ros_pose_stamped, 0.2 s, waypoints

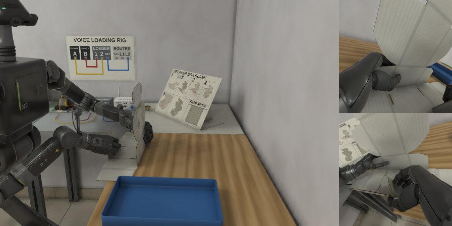R 363 69 59, -6 82 -57, 100 7 -1, 38, tips 15 23 123, 21 75 125, 4 77 125, -13 76 121, -27 79 109. L 489 167 48, 17 -89 -42, -95 -3 -33, 0, tips 19 -47 121, 22 -58 125, 6 -54 125, -13 -52 122, -27 -54 109. Base. Camera 769 -998 555, -13 94 -31, 99 14 0
right_pose: {position: {x: 0.3633, y: 0.0693, z: 0.0586}, orientation: {x: -0.607, y: -0.644, z: -0.314, w: 0.344}}
right_gripper: {position: 0.0379}
right_thumb: {thumb_x: 0.0151, thumb_y: 0.0232, thumb_z: 0.1234}
right_index: {index_x: 0.0211, index_y: 0.0749, index_z: 0.1247}
right_middle: {middle_x: 0.0037, middle_y: 0.0772, middle_z: 0.1249}
right_ring: {ring_x: -0.0127, ring_y: 0.0762, ring_z: 0.1214}
right_little: {little_x: -0.0270, little_y: 0.0788, little_z: 0.1092}
left_pose: {position: {x: 0.4890, y: 0.1671, z: 0.0482}, orientation: {x: 0.541, y: -0.645, z: 0.473, w: 0.262}}
left_gripper: {position: 0.0000}
left_thumb: {thumb_x: 0.0194, thumb_y: -0.0467, thumb_z: 0.1213}
left_index: {index_x: 0.0222, index_y: -0.0583, index_z: 0.1246}
left_middle: {middle_x: 0.0064, middle_y: -0.0544, middle_z: 0.1248}
left_ring: {ring_x: -0.0128, ring_y: -0.0524, ring_z: 0.1219}
left_little: {little_x: -0.0270, little_y: -0.0544, little_z: 0.1094}
base: {forward: 0.0000, left: 0.0000, turn_left: 0.000}

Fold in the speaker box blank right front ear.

right_pose: {position: {x: 0.3650, y: 0.0792, z: 0.0581}, orientation: {x: -0.607, y: -0.646, z: -0.314, w: 0.342}}
right_gripper: {position: 0.0275}
right_thumb: {thumb_x: 0.0162, thumb_y: 0.0301, thumb_z: 0.1219}
right_index: {index_x: 0.0211, index_y: 0.0699, index_z: 0.1240}
right_middle: {middle_x: 0.0037, middle_y: 0.0740, middle_z: 0.1242}
right_ring: {ring_x: -0.0127, ring_y: 0.0726, ring_z: 0.1214}
right_little: {little_x: -0.0275, little_y: 0.0749, little_z: 0.1092}
left_pose: {position: {x: 0.4879, y: 0.1661, z: 0.0417}, orientation: {x: 0.543, y: -0.645, z: 0.468, w: 0.264}}
left_thumb: {thumb_x: 0.0074, thumb_y: -0.0624, thumb_z: 0.1129}
left_index: {index_x: 0.0204, index_y: -0.0416, index_z: 0.1177}
left_middle: {middle_x: 0.0053, middle_y: -0.0422, middle_z: 0.1180}
left_ring: {ring_x: -0.0128, ring_y: -0.0531, ring_z: 0.1220}
left_little: {little_x: -0.0270, little_y: -0.0543, little_z: 0.1094}
